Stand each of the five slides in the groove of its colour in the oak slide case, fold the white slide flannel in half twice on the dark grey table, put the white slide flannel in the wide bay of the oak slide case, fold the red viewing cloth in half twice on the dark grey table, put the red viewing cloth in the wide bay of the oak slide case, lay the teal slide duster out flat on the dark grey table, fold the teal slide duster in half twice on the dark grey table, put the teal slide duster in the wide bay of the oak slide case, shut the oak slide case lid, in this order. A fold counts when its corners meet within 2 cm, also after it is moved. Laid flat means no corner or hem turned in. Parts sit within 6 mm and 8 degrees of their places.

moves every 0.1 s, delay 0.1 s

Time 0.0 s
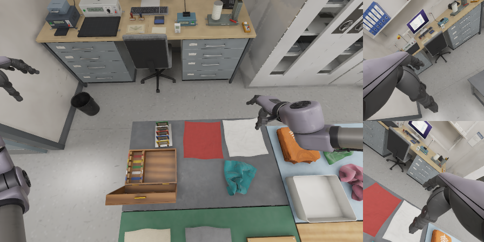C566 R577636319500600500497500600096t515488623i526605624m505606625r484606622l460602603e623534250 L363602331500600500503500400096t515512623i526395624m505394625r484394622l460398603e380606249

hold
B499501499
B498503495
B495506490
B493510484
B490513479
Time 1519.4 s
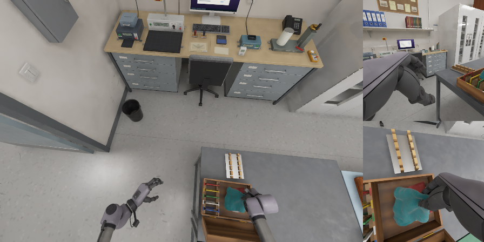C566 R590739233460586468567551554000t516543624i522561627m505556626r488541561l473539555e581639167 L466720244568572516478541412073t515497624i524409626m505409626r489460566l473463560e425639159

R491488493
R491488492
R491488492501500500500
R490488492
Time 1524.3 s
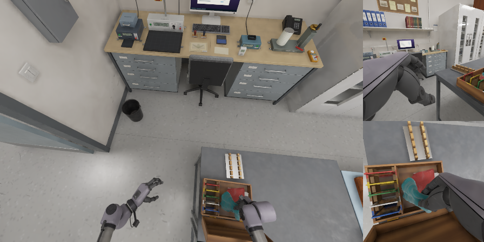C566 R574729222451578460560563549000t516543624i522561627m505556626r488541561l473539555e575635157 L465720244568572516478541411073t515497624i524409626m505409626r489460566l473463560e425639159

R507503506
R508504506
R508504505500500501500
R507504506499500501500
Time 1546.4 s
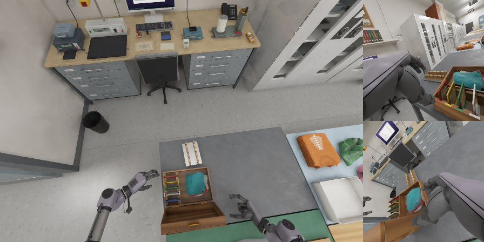C566 R567714222407537509525542587078t515500625i525593626m505593625r489540566l473538559e608616158 L458718253558580517453550427073t515497624i524409626m505409626r489460566l473463560e420641168

R497494491507499508500 L485501497
R497494492507499508500 L486501497501499500500
R497494492507499508500 L487502496
R495495491507499508500 L486502496
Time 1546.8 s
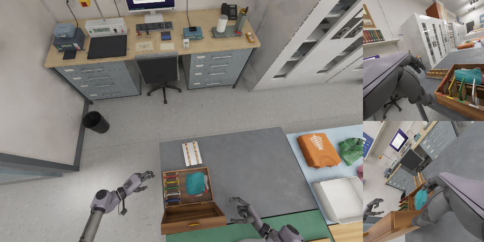C566 R566711218404526511520536591078t515500625i525593626m505593625r489540566l473538559e606618159 L453719252558580517453550427073t515497624i524409626m505409626r489460566l473463560e414639169

R495495492506499507500 L486501497500500501500
R495495493505499506500 L488501497
R495495493505499506500 L489502496
R495496494505500506500 L489502497500499500500
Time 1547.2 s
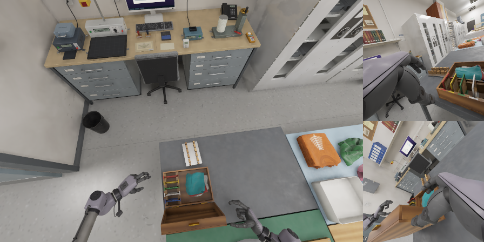C566 R564708214402513511515528595078t515500625i525593626m505593625r489540566l473538559e603622159 L446719250557580518453550427073t515497624i524409626m505409626r489460566l473463560e410637169

R495497494505500506500 L490502498
R495497494504499505500 L491502497
R496497495504499504500 L492501498
hold
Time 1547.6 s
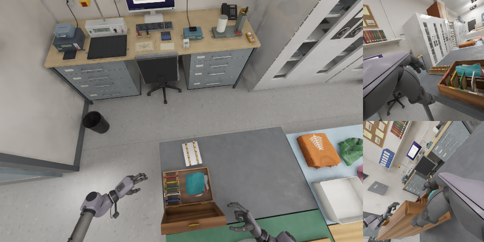C566 R562706212401504511512522597078t515500625i525593626m505593625r489540566l473538559e600625160 L442720249557580519454550427073t515497624i524409626m505409626r489460566l473463560e407636170

R499500499501500501500 L498500500
R500500500
hold
hold
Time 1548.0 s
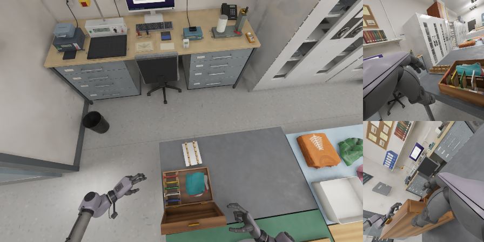C566 R561705211401501511511520597078t515500625i525593626m505593625r489540566l473538559e599626161 L440720249557580519454550427073t515497624i524409626m505409626r489460566l473463560e406635170

R497500500
R493500499
R490500498
R489500498
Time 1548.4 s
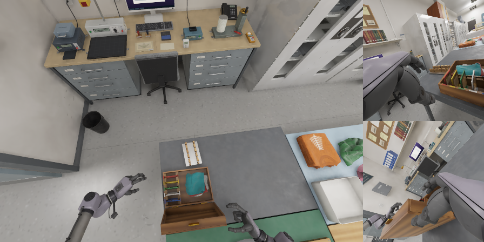C566 R560705211401502511511520597078t515500625i525593626m505593625r489540566l473538559e599626160 L440720249557580519454550427073t515497624i524409626m505409626r489460566l473463560e406635170

R487500499
R487500499
R488500499
R489500498
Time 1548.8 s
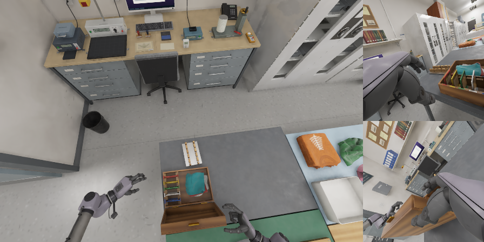C566 R555705210401501511511520597078t515500625i525593626m505593625r489540566l473538559e596626158 L440720249557580519454550427073t515497624i524409626m505409626r489460566l473463560e406635170

R489500498
R491500499
R495500500
hold
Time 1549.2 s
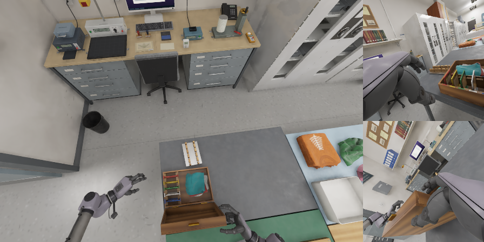C566 R550705210401502511511520597078t515500625i525593626m505593625r489540566l473538559e593626156 L440720249557580519454550427073t515497624i524409626m505409626r489460566l473463560e406635170

hold
Ri500499500m500498500
R500500500499500500500t500504500i500496500m500495500
R500500501t500507500i499493500m500492500
R500499502499500500500t500510500i499491500m500495500
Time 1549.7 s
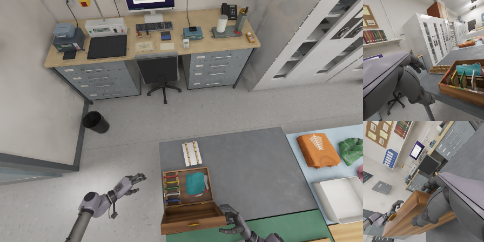C566 R550705210401502511511521597073t515502625i524590626m505590625r489540566l473538559e593626156 L440720249557580519454550427073t515497624i524409626m505409626r489460566l473463560e406635170

R500499504498500500500t500503500i500496500m500495500
R500499504t500503500i500497500
R499499504498500500500t500501500i500499500m500499500
R499499504498500500500t500506500i500497500m500498500r500500499l500500499
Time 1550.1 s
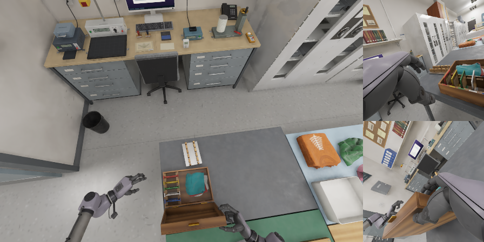C566 R550705211401502511511522597061t515508625i524584626m505584625r489540566l473538559e594626156 L440720249557580519454550427073t515497624i524409626m505409626r489460566l473463560e406635170

R499499505498500500500t501512499i500495499m500495499r500500497l500500497
R499499506498500499500t501515499i500494499m500494499
R500499506497500499500t500501500i500502500m500501500r500500502l500500502
R500499505497500500500t500495500
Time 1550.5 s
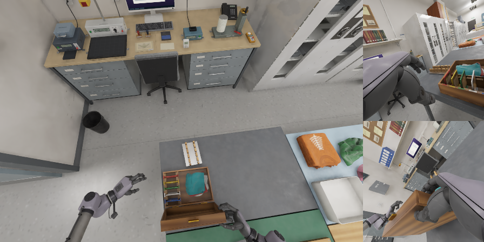C566 R549705213401503511511526596047t515516624i523578625m505579625r489540563l473538557e595625156 L440720249557580519454550427073t515497624i524409626m505409626r489460566l473463560e406635170

R500499504498500500500t500494500r500500502
R499499504498500500500t500496500 L500500500
hold
Rt501500500
